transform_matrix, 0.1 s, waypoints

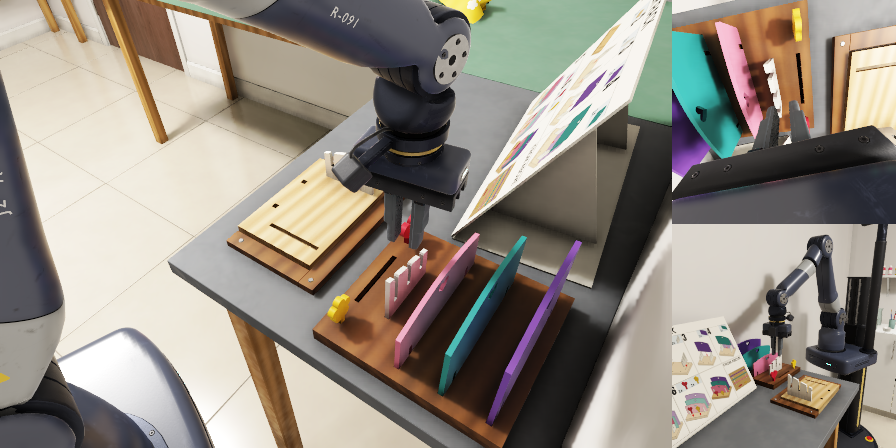R 465 44 114, -1 0 -100, -46 89 0, 17. Camera 201 -254 516, 36 62 -70, 83 -55 -6
matrix: -0.890 -0.457 -0.009 0.465 -0.457 0.890 0.000 0.044 0.008 0.004 -1.000 0.114; gripper: 0.017

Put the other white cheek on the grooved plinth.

matrix: -0.939 -0.343 -0.012 0.460 -0.343 0.939 0.002 0.029 0.010 0.006 -1.000 0.103
